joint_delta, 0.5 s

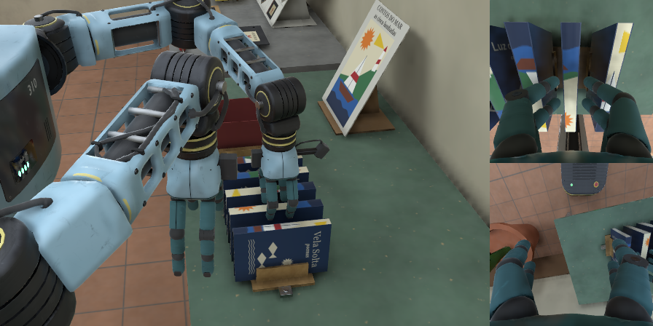R joints 103 44 -85 116 105 -98 -16, 392 -126 282, 0 0 -100, 0 100 0, 112, tips 19 -66 131, 19 66 131, -19 66 131, -19 -66 131. L joints 94 35 -103 93 -87 79 -21, 496 136 133, 0 0 -100, 20 -98 0, 33, tips 19 25 131, 19 -25 131, -19 -25 131, -19 25 131. Torso joints 772. Base. Camera 496 -691 764, -6 84 -55, 100 6 -2

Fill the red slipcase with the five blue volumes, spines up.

L494502497504492492503501t500500500i500500500m500500500r500500500 B500500500
